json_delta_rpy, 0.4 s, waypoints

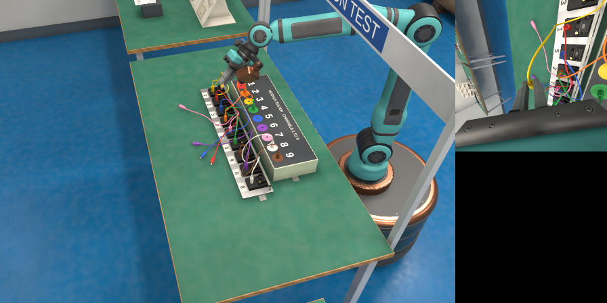R 725 -98 1007, 62 11 -77, -72 -31 -62, 12. Base. Camera 925 1175 1962, -11 -68 -72, -99 17 0

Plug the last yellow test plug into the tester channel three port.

{"arm": {"position": {"x": -82.4, "y": -4.4, "z": -2.4}, "rotation": {"roll": -27.1, "pitch": 7.5, "yaw": 9.0}, "grip": 0.00}, "base": {"forward": -0.1, "left": 0.0, "turn_left": 0.0}}
